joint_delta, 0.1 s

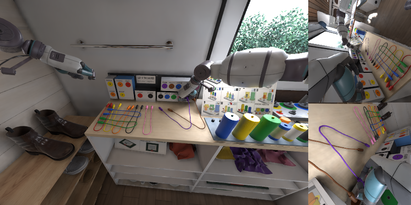R joints 144 45 -118 93 96 -48 -54, 865 -236 50, 44 -37 -82, 6 92 -39, 1, tips 25 42 133, 27 72 134, 9 56 78. L joints 129 74 -77 106 116 -57 -79, 756 336 255, 65 -6 -76, 8 100 0, 14, tips 24 -34 133, 26 -83 135, 9 -54 93. Torso joints 288. Base. Head 0 35. Camera 263 0 454, 81 0 -58, 0 -100 0

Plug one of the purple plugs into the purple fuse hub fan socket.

R497498501493502500496499t502514494i503487492m500500500 L500499500499500500500501t500500500i500500500m500500500 B500500500
